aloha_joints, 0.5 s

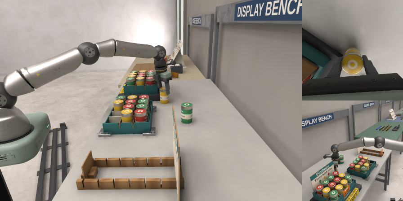R joints -22 66 -14 36 15 71 -13, 757 229 72, 13 6 -99, 43 -90 0, 51. Torso joints 479. Base. Camera 467 -835 449, 18 91 -36, 98 -21 -5
[-0.377, 1.155, -0.243, 0.634, 0.259, 1.231, -0.220, 0.46, 0.479, 0.000, 0.000, 0.000]

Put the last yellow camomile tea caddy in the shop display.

[-0.386, 1.028, -0.243, 0.770, 0.248, 1.225, -0.243, 0.37, 0.479, 0.000, 0.000, 0.000]
